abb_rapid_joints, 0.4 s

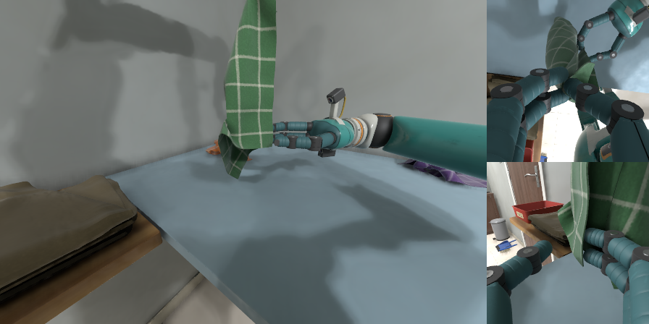R joints 67 32 -34 65 138 -85 2, 487 7 103, -42 91 0, 91 42 0, 31, tips 0 -24 146, 12 23 147, -12 23 147. L joints 135 44 -78 70 -66 105 -53, 522 54 329, 0 -1 -100, -36 -93 1, 0, tips 0 5 144, 12 -8 147, -12 -5 145. Torso joints 423. Base. Head 10 22. Camera 193 16 173, 91 16 -38, 17 -98 0
T_ROB_R: MoveAbsJ [66.6,32.4,-34.4,64.7,138.1,-84.9,1.6], vmax, fine, tool0;
T_ROB_R: g_MoveTo 30.7;
T_ROB_R: Set_thumb [0.0,-24.5,145.6];
T_ROB_R: Set_index [11.5,23.4,146.7];
T_ROB_R: Set_middle [-11.5,23.3,146.6];
T_ROB_L: MoveAbsJ [135.1,44.3,-77.6,69.7,-65.6,105.2,-52.6], vmax, fine, tool0;
T_ROB_L: g_MoveTo 0.0;
T_ROB_L: Set_thumb [0.0,4.7,144.2];
T_ROB_L: Set_index [11.5,-7.6,146.7];
T_ROB_L: Set_middle [-11.5,-5.4,144.9];
Set_torso [423.0];
Set_base [0.0,0.0,0.0];
Set_head [10.0,22.0];

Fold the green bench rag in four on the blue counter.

T_ROB_R: MoveAbsJ [67.3,31.7,-34.5,63.6,137.9,-84.9,1.5], vmax, fine, tool0;
T_ROB_R: g_MoveTo 15.7;
T_ROB_R: Set_thumb [0.0,-16.5,145.5];
T_ROB_R: Set_index [11.5,15.4,146.7];
T_ROB_R: Set_middle [-11.5,15.4,146.5];
T_ROB_L: Set_thumb [0.0,-21.1,127.2];
T_ROB_L: Set_index [11.5,15.8,133.8];
T_ROB_L: Set_middle [-11.5,12.5,135.0];
Set_base [-0.2,-0.1,0.0];
